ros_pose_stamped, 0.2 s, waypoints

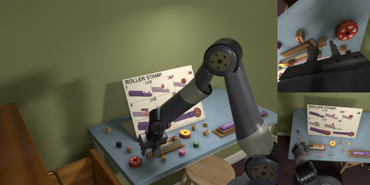R 502 27 29, 34 -20 -92, 48 87 -1, 39. Base. Camera -54 778 743, 57 -70 -42, -78 -63 0
pose: {position: {x: 0.5023, y: 0.0268, z: 0.0293}, orientation: {x: 0.245, y: 0.949, z: -0.054, w: 0.192}}
gripper: {position: 0.0389}
base: {forward: 0.0000, left: 0.0000, turn_left: 0.000}

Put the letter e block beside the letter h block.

pose: {position: {x: 0.5026, y: 0.0263, z: 0.0298}, orientation: {x: 0.244, y: 0.949, z: -0.054, w: 0.192}}
gripper: {position: 0.0000}
base: {forward: 0.0000, left: 0.0001, turn_left: 0.000}
